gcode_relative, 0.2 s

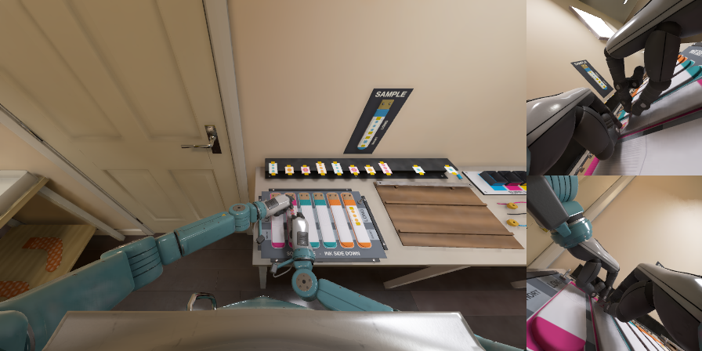R 405 -111 34, 77 0 -64, 64 -12 76, 0, tips 15 38 124, 17 50 125, 6 44 66. L 457 -104 17, 30 -52 -80, -40 70 -60, 0, tips 21 -44 80, 17 -52 126, 6 -44 75. Base. Head 0 50. Camera 110 1 627, 64 0 -77, 0 -100 0

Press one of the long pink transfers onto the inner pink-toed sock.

T1 M100 (thumb) -0.3 -2.2 0.7
T1 M100 (index) -0.3 1.4 0.9
